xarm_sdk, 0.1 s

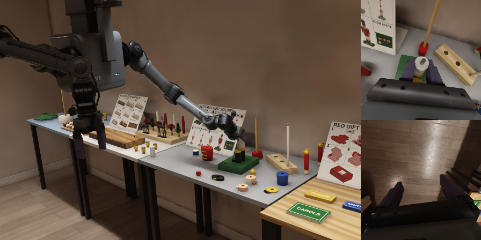R 349 -417 1160, 0 0 -100, 0 100 0, 94. L 531 532 941, 14 76 -64, 98 -18 0, 31. Base. Camera 1230 -1268 1532, -50 83 -23, 86 50 -7
right.set_servo_cartesian([348.7, -416.6, 1160.2, -180.0, 0.0, -180.0])
right.set_gripper_position(850)
left.set_servo_cartesian([530.5, 531.5, 940.9, 179.9, -50.2, 79.8])
left.set_gripper_position(277)
base.move(0.0, 0.0, 0.0)

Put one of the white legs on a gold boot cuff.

right.set_servo_cartesian([348.8, -416.6, 1160.2, -180.0, 0.0, -180.0])
left.set_servo_cartesian([530.6, 531.4, 939.4, 179.9, -50.2, 79.8])
left.set_gripper_position(0)
base.move(0.0, -0.1, 0.0)
